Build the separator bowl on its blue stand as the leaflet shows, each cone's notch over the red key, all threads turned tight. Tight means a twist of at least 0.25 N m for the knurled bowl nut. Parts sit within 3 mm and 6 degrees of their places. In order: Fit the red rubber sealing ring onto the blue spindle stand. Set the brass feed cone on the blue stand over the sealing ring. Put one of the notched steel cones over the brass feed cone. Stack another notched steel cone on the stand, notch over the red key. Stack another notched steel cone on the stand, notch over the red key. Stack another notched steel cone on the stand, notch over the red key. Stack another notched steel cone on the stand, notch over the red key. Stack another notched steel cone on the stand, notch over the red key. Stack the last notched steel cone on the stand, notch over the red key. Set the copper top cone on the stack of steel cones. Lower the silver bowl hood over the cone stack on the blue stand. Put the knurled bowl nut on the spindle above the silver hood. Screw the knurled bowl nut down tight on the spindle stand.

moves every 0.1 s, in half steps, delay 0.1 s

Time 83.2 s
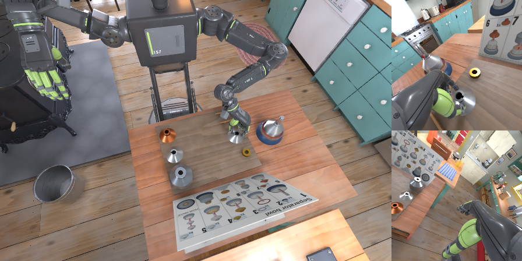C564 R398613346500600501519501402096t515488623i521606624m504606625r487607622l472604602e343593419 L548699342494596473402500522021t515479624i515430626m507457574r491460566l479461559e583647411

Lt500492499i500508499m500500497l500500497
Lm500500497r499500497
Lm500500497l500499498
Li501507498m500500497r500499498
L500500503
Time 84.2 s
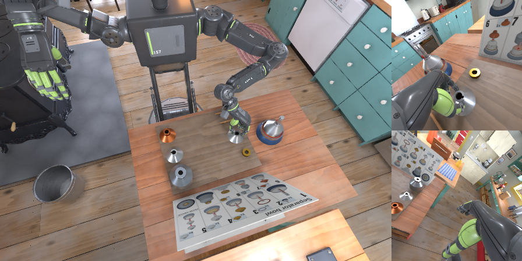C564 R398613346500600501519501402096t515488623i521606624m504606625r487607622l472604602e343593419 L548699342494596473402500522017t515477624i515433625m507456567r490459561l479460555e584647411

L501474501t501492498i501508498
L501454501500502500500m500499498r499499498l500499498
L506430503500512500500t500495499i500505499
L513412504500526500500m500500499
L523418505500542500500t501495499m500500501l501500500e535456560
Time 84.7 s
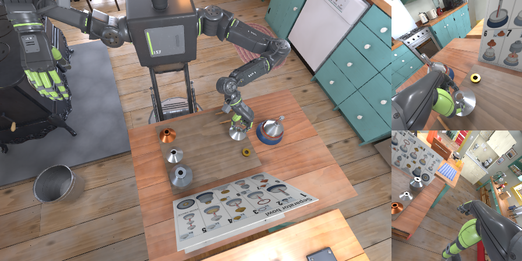C564 R398613345500600501519501402096t515488623i521606624m504606625r487607622l472604602e343593419 L549687342492596474404500528017t515477624i515433625m507456565r490458559l478459553e585643412

L530436506500556500500r500500501l501500501
L534450505500564500500t501494499
L534460505499564501500t500493499i501507499
L534464505499566501500t500492499i501508499m500500499r500500499l500500499
L533468503500564500500t501491498i502510498m500500498r500499497l500500498
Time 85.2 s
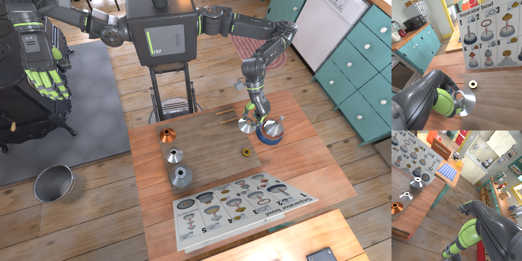C564 R398613346500600501519501402096t515488623i521606624m504606625r487607622l472604602e343592419 L557672343479596482432499574017t515476624i515433625m507456566r490458559l479459554e593636432

L531470502499564499500t501490498i502511497m500499498
L533472500497564500500t501489498i502511497m500499498l500499498
L535474500497566500500t501490498i501510497r500500499
L537476502499564499500t501489497i501510497
L538476503500566500500
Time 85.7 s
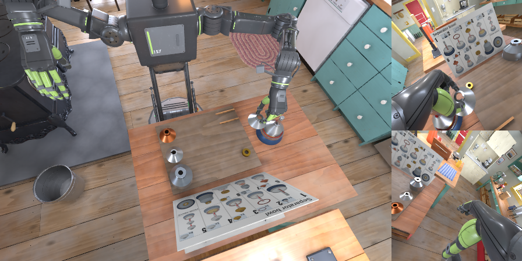C564 R398613346500600501519501402096t515488623i521606624m504606625r487607622l472604602e343592419 L566665343473596496487500599017t515476624i515434625m507455563r490457556l478458551e595635442

L538478503500566500500
Re500500500 L544478503499564499500t501489498e491494454
L550480503499564499500e487492441
L560484504500562497500e479490431
L565492506500556497500
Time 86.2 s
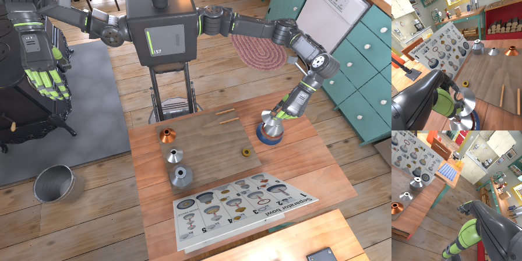C564 R398613346500600501519501402096t515488623i521606624m504606625r487607622l472604602e343592419 L579660345475596513546500589017t515476624i515434625m507455563r490457556l478458551e593634432

L561496508499540499500
L550500508500526500500
L527500506501512499500
L509498503
L500498503t501491498i501509498
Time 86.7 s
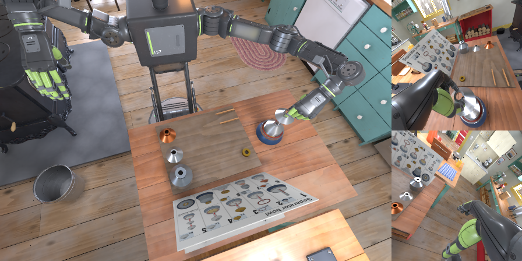C564 R399613346500600501519501402096t515488623i521606624m504606625r487607622l472604602e343593419 L591660346479596519568501573017t515476624i515434625m507455563r490457556l478458551e588632417

L499498501500500497500t501494499i501505499
L499498501t501496499i501504499m500501501r500500501l501501501
Lm500501502r500501502l501501502
L499500501m500501503
L496518502500496500500i500505499r500500502l500500502
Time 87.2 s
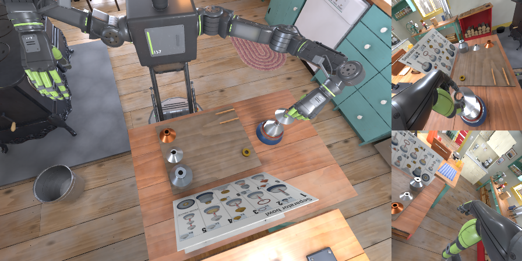C564 R398613346500600501519501402096t515488623i521606624m504606625r487607622l472604602e343593419 L591660346480596519568500573017t516476624i515433625m507456565r490458558l479459552e588631417

L493538502500494500500
L496540502500494500500
L497534500
L499534501
L497538503
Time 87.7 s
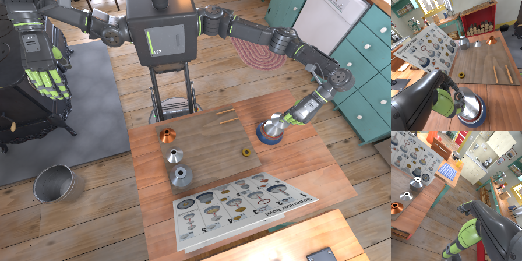C564 R399613346500600501519501402096t515488623i521606624m504606625r487607622l472604602e343593419 L590669346479596518566500575017t516476624i515433625m507456566r490458559l478459554e589636420

L499542501
L499544501
L499534501
L499522501
L499510501
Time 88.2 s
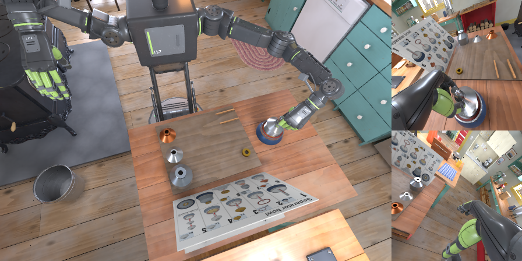C564 R399613346500600501519501402096t515488623i521606624m504606625r487607622l472604602e343593419 L590681346479596518566500575017t516476624i515434625m507456566r490458559l478459554e589640422

hold
Lt500493499i501505499
Lt500492499i501506499r500500499l501500499
Lt500490498i501508498m500499498r500500498
L500498503500496500500i501509498l500500498
L499496504500492500500t500489498i502510498m500499498r500499498l500499498e507492512
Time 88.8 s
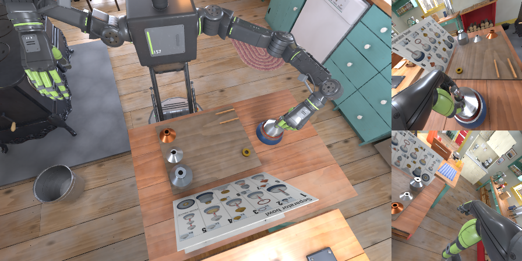C564 R398613346500600501519501402096t515488623i521606624m504606625r487607622l472604602e343593419 L590681346479596518565500576016t516476624i515434625m507455565r490458558l479459553e589641422

L497496503500490500500
L499496501500492500500m500500499
L499500501t500493498i500507498r500500499
L500502503500498500500t501496499i500504499r500501500l500501501
L500502503m500501502r500501501
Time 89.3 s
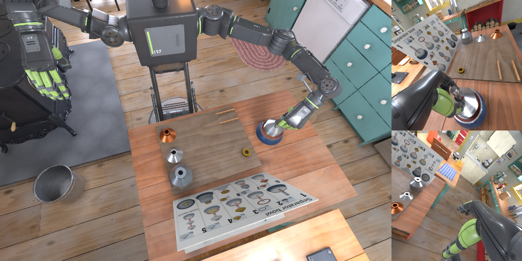C564 R398613346500600501519501402096t515488623i521606624m504606625r487607622l472604602e343592419 L590681346478596516561500580016t515476624i515434625m507455563r490457556l478458551e591640424

Lt501494499r500501502l500501502
Lt501492499i501506499r500500501l501500501
Lt501491498i501507498m500499499r500499499l501500500
L499502501t500493499i500506499l500500499
Lt500498500i500502500m500501500r500501500
L499500501t500502500i500499500m500501501r500501501l500500501
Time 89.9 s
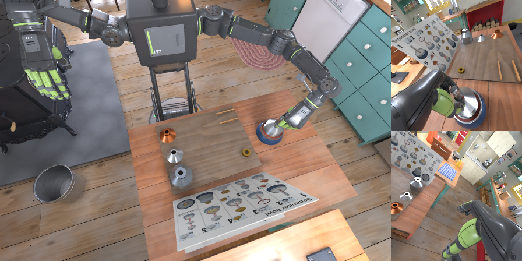C564 R398613346500600501519501402096t515488623i521606624m504606625r487607622l472604602e343592419 L590681346478596516560500580017t515476624i515434625m507455564r490457557l478459552e591640425

L500498503t500503500i500497500l500500501
L500494503t500505500i500495500
L503474500t500511500i500486500m500500504r500501503l501501502
L503450497t500507500i500488500m499500506r500502503l501501504
L494422497500496500500t500503500i500494500m499500506r500502504l500500503
L479410496500492500500m500500505r500501503l500500503
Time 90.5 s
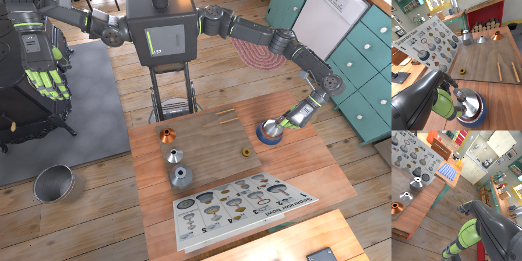C564 R399613346500600501519501402096t515488623i521606624m504606625r487607622l472604602e343592419 L591676345478596516560500580032t515486624i515421626m507456569r490459561l479460555e590638424

L442440489500478500500m500500503
L406480483500462500500m500500502r500500502l500500502e518496545
L388506480500454500500r500500502e514498546
L383518478500452503500l500500501
L379524477500450503500r500499502l501501501
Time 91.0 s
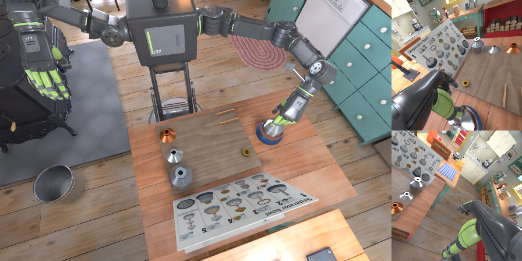C564 R398613346500600501519501402096t515488623i521606624m504606625r487607622l472604602e343592419 L573664341475596511538499593032t515486624i515421626m506456574r490461565l478460558e593635431

L379526477499450501500
L380524476499450501500
L383522476499452501500
L380522476499450501500
L383522476501450501500e457496405
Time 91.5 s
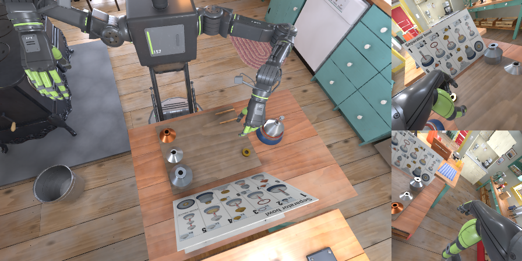C564 R398613346500600501519501402096t515488623i521606624m504606625r487607622l472604602e343592419 L541671334473596498493500600032t515486624i515421626m506456574r490460566l479461559e591636425

L385522474500450500500e441494390
L385522474500450500500
L382524474499448501500
L385522474499448501500
L385526474500450500500e368510398
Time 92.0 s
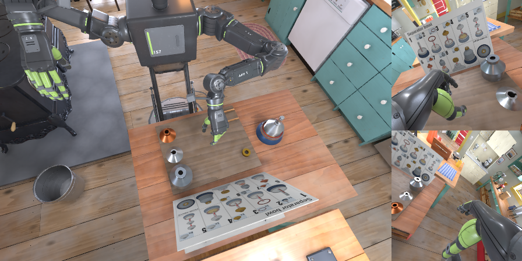C564 R398613346500600501519501402096t515488623i521606624m504606625r487607622l472604602e343593419 L508678326476596486448500586032t515486624i515421626m506456574r490460566l479461559e572636396

L387530474500450500500e354510413
L396538477499448499500
L409548480500448500500
L439550489499458501500
L473544497497472500500
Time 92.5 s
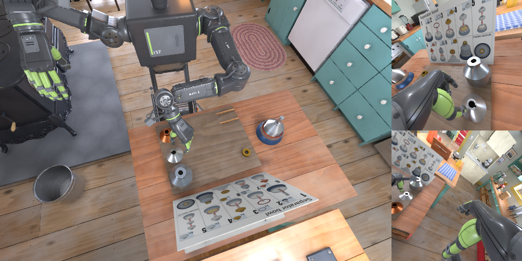C564 R398613346500600501519501402096t515488623i521606624m504606625r487607622l472604602e343593419 L479688319486596477414500551032t515486624i515421626m506456574r490460566l479461559e534642375

L494528500499486501500
L503508503500496500500
L502498504500500500500
hold
L499500501t500496500i500504500
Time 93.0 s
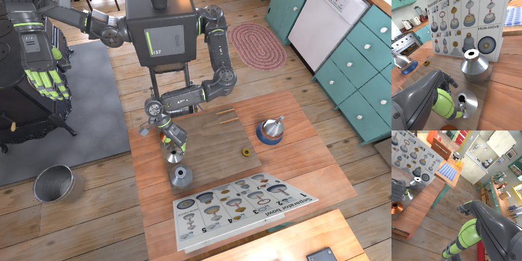C564 R398613346500600501519501402096t515488623i521606624m504606625r487607622l472604602e343592419 L476695318490596475408500539032t515486624i515421626m506456574r490460566l479461559e526647374

L499504501500498500500t500495500i500505500
L497512503t500495500i500505500
L499516504500498500500t500496500i500506500
L500516503t500496500i500506500
L500510503t500496500i500506500
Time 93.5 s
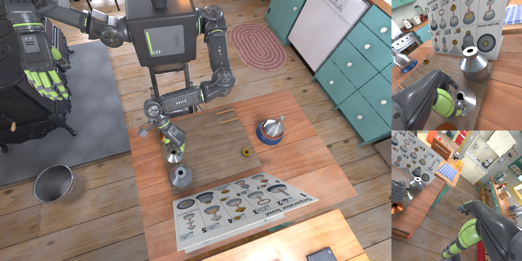C564 R398613346500600501519501402096t515488623i521606624m504606625r487607622l472604602e343592419 L475698318490596475408500538024t515480624i515427626m506456574r490460566l479461559e525648374

L500504503t500496500i500506500
Lt499500500i500502500
Lt500496499i500506498m500500499r500500499l500500499
Lt500494499i500508498m500500497r500500497l500500498
Lt500492499i500509498l500500497
Lm500500497r500500497
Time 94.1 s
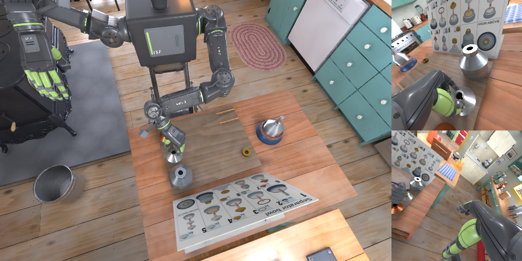C564 R398613346500600501519501402096t515488623i521606624m504606625r487607622l472604602e343592419 L475699318490596475407500538019t515477624i515432625m506456572r491460564l479461558e525649374

Lm500500497r500500497l500499498
Li501508498m500500497l500499498
hold
Lr499499498
L501500501
L501498501
L500496503
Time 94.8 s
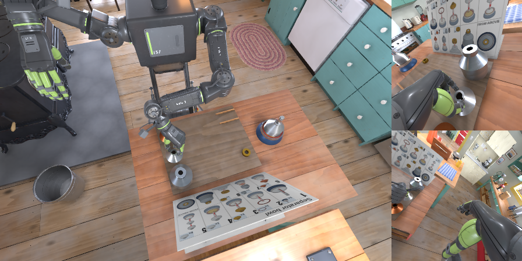C564 R398613346500600501519501402096t515488623i521606624m504606625r487607622l472604602e343592419 L475699318490596475407500538018t515477625i515433625m506456568r490459560l478460555e525649374

L500494503
L501492501
L503478503t500492498i501508499m500500499l500500499e500480497
L504460504e503474497
L523442508499506501500m500499498r500499498l500499498e528466499
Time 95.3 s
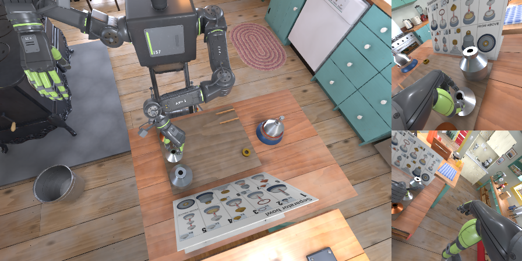C564 R398613346500600501519501402096t515488623i521606624m504606625r487607622l472604602e343592419 L474696318490596475407500538016t515476624i515433625m506456567r490459560l478460554e525647374

L550432514500518500500t500495499i501506499m500499498e568446506
Re500500500 L583434523500530500500m500500499r500499499l501500500e611440522
L607446529501540501500t500493499i501507498e640456543
L623456533501546501500t500492499i501508498l501500500e654472570
L623462533500546500500t501490498i501509498m500499499r500499499l500499499e647488589
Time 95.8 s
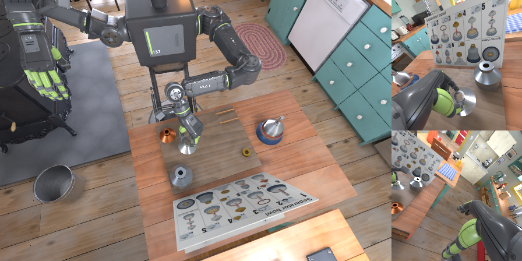C564 R398613346500600501519501402096t515488623i521606624m504606625r487607622l472604602e343592419 L494680323483596478420500560016t515476624i515434625m506456565r490458558l479459553e548635379

L620464533500546500500t501489497i501510497m500499498r500499498l500499498
L618466531501546499500t501488497i501511497
L620464530500546500500
L623464530500548500500i502511497m500500499r500500499
L623466530500548500500
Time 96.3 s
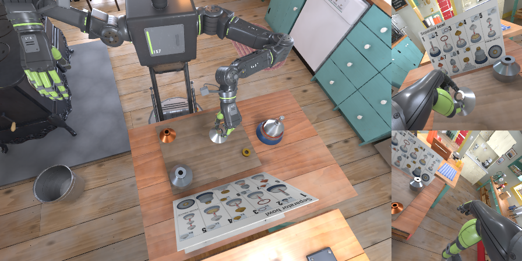C564 R398613346500600501519501402096t515488623i521606624m504606625r487607622l472604602e342592419 L527671331476596487453500588016t515475624i515434625m506455564r490457556l478458551e582633408

L624464528500546500500
L621464529500546500500
L621466529499546499500
L621470529499546499500
L621474529500546500500
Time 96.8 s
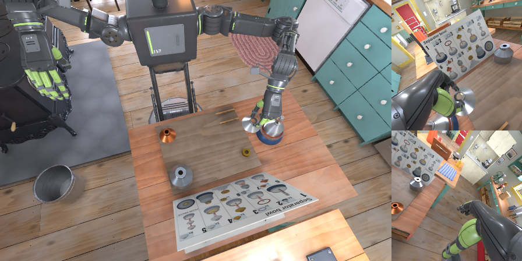C564 R398613346500600501519501402096t515488623i521606624m504606625r487607622l472604602e342592419 L561662339472596499495500600016t515475624i515434625m507455563r490457556l478458551e594633434

L614482527500542500500
Re501500501 L606490525499538499500e498494493
L583498520500528497500
L557500515500518497500
L530500509t501491498i501509498
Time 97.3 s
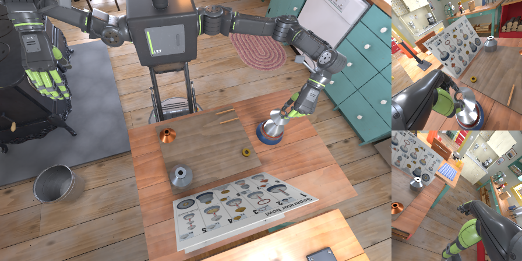C564 R399613346500600501519501402096t515488623i521606624m504606625r487607622l472604602e343592419 L588660346473596507527500596016t515475624i515434625m507455563r490457556l478458551e594633436

L507498504500504500500t501492498i501508498
L499498501t501495499i501505499
Lm500500502r500500501l500501501
L499500501m500501503r500501502l500501502
L499514501t500495499i500505499r500501502
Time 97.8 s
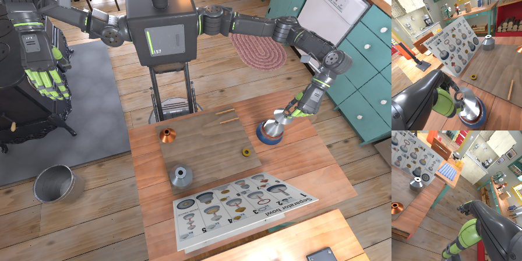C564 R398613346500600501519501402096t515488623i521606624m504606625r487607622l472604602e343592419 L591660346473596508530500595017t515476624i516434626m507455564r490457557l478459552e594633434

L497532500500502497500
L497538500
L499534499500502500500
L499530501
L499532501
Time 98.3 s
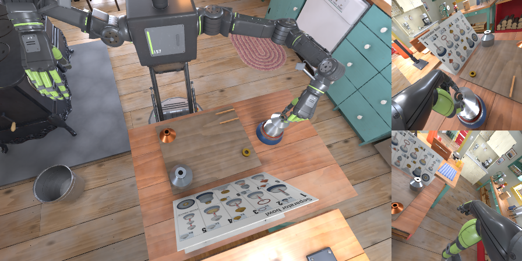C564 R399613346500600501519501402096t515488623i521606624m504606625r487607622l472604602e343592419 L590669346474596509532500595016t515476624i515433626m507456566r490458558l478459553e594635435

L499536501
L499540501
L499532501
L499522501
L499512501
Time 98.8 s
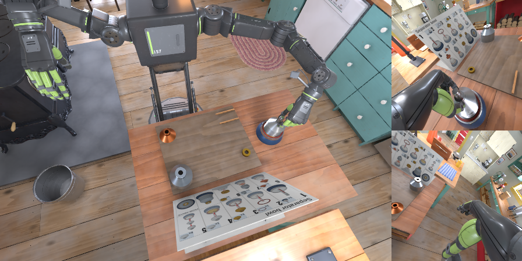C564 R399613346500600501519501402096t515488623i521606624m504606625r487607622l472604602e343592419 L591679346474596509532500595016t515476624i515434626m507456566r490458558l478459553e594638436

hold
Lt500493499i501506499m500500501r500500501l501500501
Lt500492498i501507498l501500500
Lt500493499m500499499r500500499
L499502501t500497500i500503500m500500499r500500499l500500499
L499500501t500501500i500499500l499500500
Lt500503500i500497500
L499498501t500505500i500495500
L501478501t500511500i500486500m500501503r500500502l501501502
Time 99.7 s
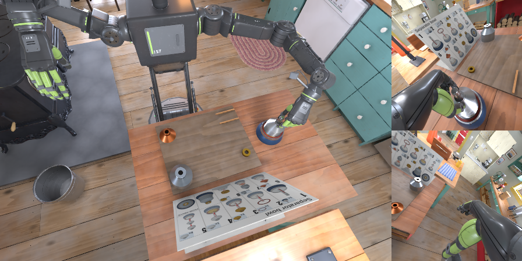C564 R398613346500600501519501402096t515488623i521606624m504606625r487607622l472604602e343592419 L590679346474596509531500595019t515478624i515432625m507456565r490458558l478459553e594639436

L503454500t500509500i500488500m500500506r500502503l501501504
L480440498500504500500t500504500i500494500m500500506r500503504l501501504
L449438499500510500500m500500505r500502503l501500504e501480493
L414460499500516500500t500499500r500500502l500500502e501484496
L388488499500520500500t500499500m500500502r500500502l500500502
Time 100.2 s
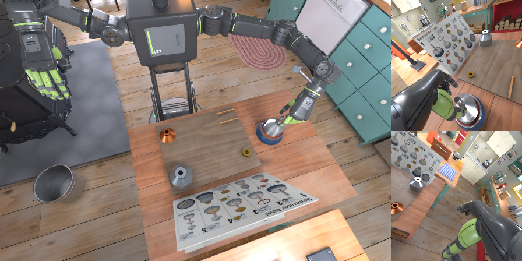C564 R399613346500600501519501402096t515488623i521606624m504606625r487607622l472604602e343592419 L586669345474596510535500594033t515487624i515420626m507457572r490461563l479461558e594636435

L377508497500522500500r500500502
L375514496500524500500
L377518497501524501500r500499501
L378516498500522503500e489506462
L378516498499522501500r500499501e486500457
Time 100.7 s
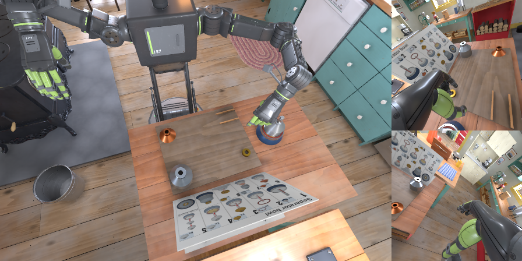C564 R398613346500600501519501402096t515488623i521606624m504606625r487607622l472604602e343592419 L554670344477596515554499584033t515486624i515420626m507457574r490461565l479461560e592637429

L378516498500522500500
L378516498500522500500
L378516498499522501500
L381514498499522501500
L380516497500524500500e454506427
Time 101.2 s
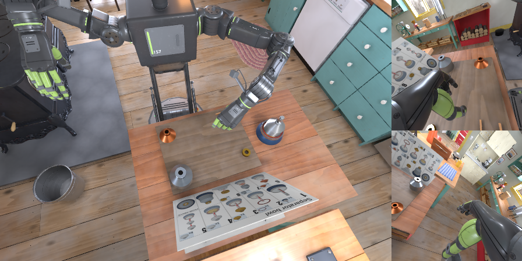C564 R398613346500600501519501402096t515488623i521606624m504606625r487607622l472604602e343592419 L521675343481596519570500571033t515486624i515421626m507457574r490460566l479461560e586638414

L378516498500524500500e448502427
L380514497499522501500e441506428
L380518497499522501500e431508427
L382524497500522500500
L392532498500524500500
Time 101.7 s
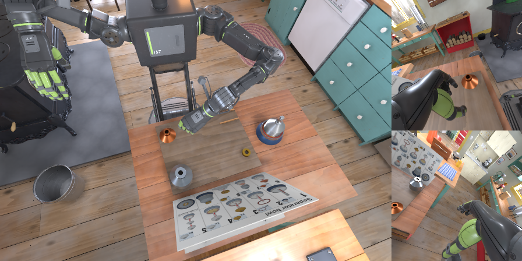C564 R398613346500600501519501402096t515488623i521606624m504606625r487607622l472604602e343592419 L487680342485596524584500554033t515486624i515421626m507457574r490460566l479461560e570640394

L408544499499524501500
L441548499499520501500
L472544501499514501500
L493526502
L503508503
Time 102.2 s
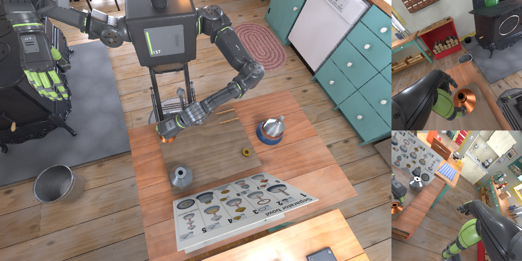C564 R398613346500600501519501402096t515488623i521606624m504606625r487607622l472604602e343592420 L466691341490596526593499537032t515486624i515421626m507457574r490460566l479461560e554647383

L503500503
hold
Lt500497500i500504500
L497504500t500495500i500505500
L493514499i500506500
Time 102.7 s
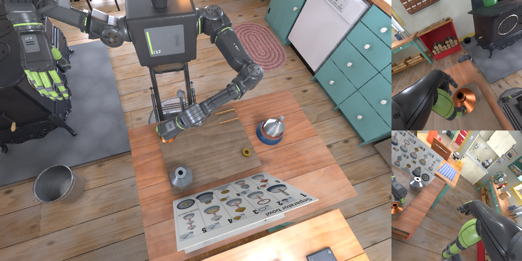C564 R398613346500600501519501402096t515488623i521606624m504606625r487607622l472604602e343592420 L466693341490596526593500536031t515485624i515421626m507457574r490460566l479461560e553648383

L493520499t500496500i500506500
L497520500t500496500i500506500
L500514500t500496500i500506500e494502497
L501506501t500496500i500506500
Lt500496500i500506500
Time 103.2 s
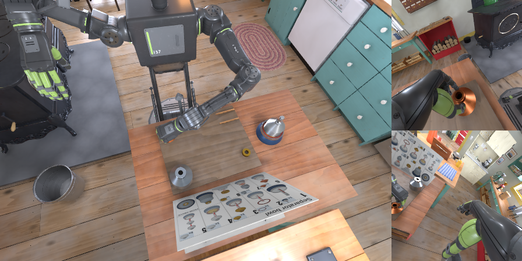C564 R398613346500600501519501402096t515488623i521606624m504606625r487607622l472604602e343592420 L464698341490596526593500536020t515479624i515431626m507457574r490460566l479461560e552651383

Lt499500500i500506500
Lt500496499i501505498
Lt500491498i501509497m500500498r500500497l500500498
Lt501485497i502512496m500500497l501500497
Lm500500497r500500497
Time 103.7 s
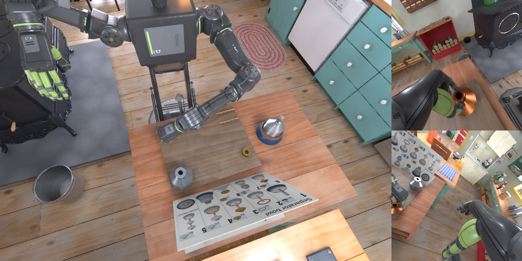C564 R398613346500600501519501402096t515488623i521606624m504606625r487607622l472604602e343592419 L464698341490596526593500536017t515477624i515435625m507457573r490460565l478461559e552650383

Li502513496m500500497r500500497l501499497
Lm500500497
L501496501m500500497r500500497l500500498
L501494501m500500497r500500497l500500498
L500492503
